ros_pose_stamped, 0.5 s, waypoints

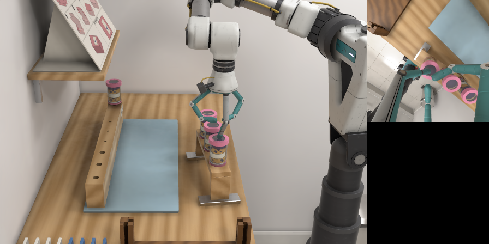R 380 -39 196, 0 0 -100, 7 -100 0, 11, tips 0 4 197, 14 8 146, -14 8 146. Base. Camera 685 1235 868, -14 -89 -43, -99 15 1
pose: {position: {x: 0.3804, y: -0.0393, z: 0.1955}, orientation: {x: 0.999, y: 0.035, z: 0.002, w: 0.002}}
gripper: {position: 0.0109}
thumb: {thumb_x: 0.0000, thumb_y: 0.0038, thumb_z: 0.1974}
index: {index_x: 0.0138, index_y: 0.0078, index_z: 0.1458}
middle: {middle_x: -0.0138, middle_y: 0.0079, middle_z: 0.1462}
base: {forward: 0.0000, left: 0.0000, turn_left: 0.000}

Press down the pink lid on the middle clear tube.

pose: {position: {x: 0.3804, y: -0.0959, z: 0.2141}, orientation: {x: 0.999, y: 0.035, z: 0.001, w: 0.003}}
gripper: {position: 0.0088}
thumb: {thumb_x: 0.0000, thumb_y: -0.0002, thumb_z: 0.1999}
index: {index_x: 0.0140, index_y: 0.0077, index_z: 0.1465}
middle: {middle_x: -0.0138, middle_y: 0.0080, middle_z: 0.1461}
base: {forward: -0.0001, left: -0.0001, turn_left: 0.000}
